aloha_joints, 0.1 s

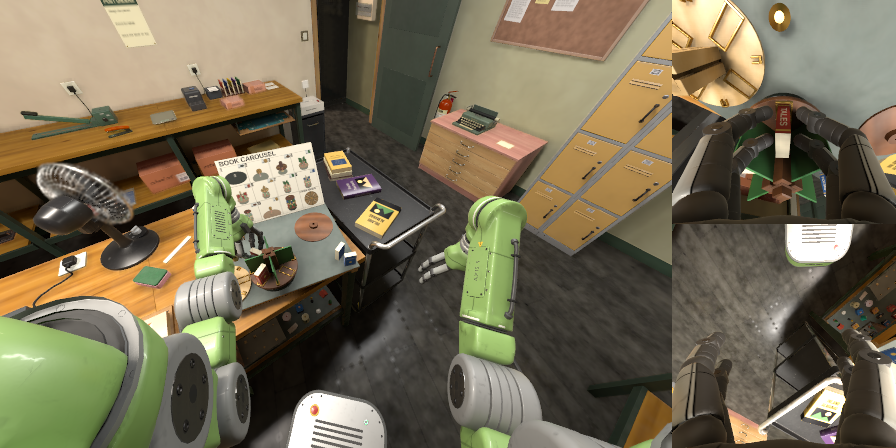R joints 7 -24 96 45 110 160 12, 469 -247 211, 0 0 -100, 0 100 0, 126, tips 18 -74 147, 18 74 147, -18 74 147, -18 -74 147. L joints 28 4 75 24 133 143 -94, 503 378 148, -5 -19 -98, 97 -22 -1, 25, tips 19 21 147, 18 -20 147, -18 -20 146, -18 20 147. Torso joints 842. Base. Head 10 48. Camera 111 15 787, 66 12 -75, 17 -98 0
[0.483, 0.068, 1.310, 0.416, 2.319, 2.488, -1.638, 0.20, 0.019, 0.021, 0.147, 0.018, -0.020, 0.147, -0.018, -0.020, 0.146, -0.018, 0.020, 0.147, 0.128, -0.426, 1.675, 0.793, 1.914, 2.788, 0.215, 1.00, 0.018, -0.074, 0.147, 0.018, 0.074, 0.147, -0.018, 0.074, 0.147, -0.018, -0.074, 0.147, 0.842, 0.000, 0.000, 0.000, 0.174, 0.839]

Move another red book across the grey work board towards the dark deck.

[0.484, 0.079, 1.362, 0.379, 2.282, 2.539, -1.666, 0.19, 0.019, 0.020, 0.147, 0.018, -0.020, 0.147, -0.018, -0.020, 0.146, -0.018, 0.020, 0.146, 0.128, -0.426, 1.675, 0.793, 1.914, 2.788, 0.215, 1.00, 0.018, -0.074, 0.147, 0.018, 0.074, 0.147, -0.018, 0.074, 0.147, -0.018, -0.074, 0.147, 0.842, 0.000, 0.000, 0.000, 0.174, 0.839]
